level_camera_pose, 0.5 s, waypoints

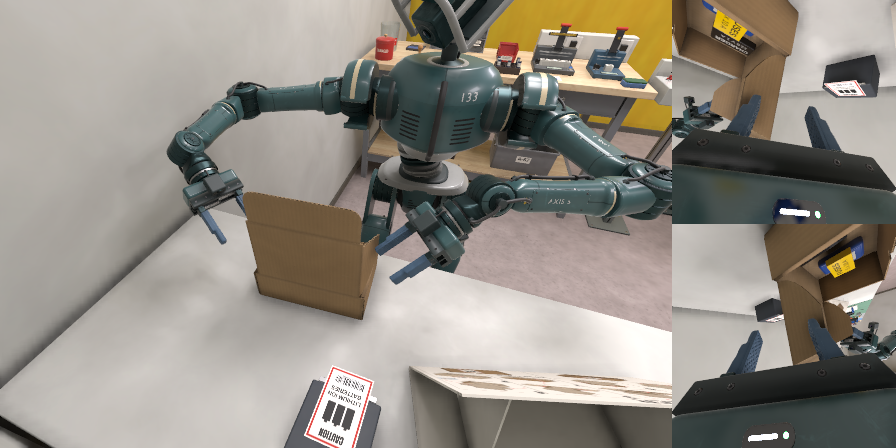R -204 451 494, 56 55 -61, 74 0 68, 64. L 100 448 399, -79 57 -22, 27 0 -96, 63. Base. Camera 628, 0 66 75, 100 0 0
R449613373556555439574500568064 L525612350421557478527500404063 B500500500

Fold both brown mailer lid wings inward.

R455613368579547461544500590065 L519612348412548506494500400066
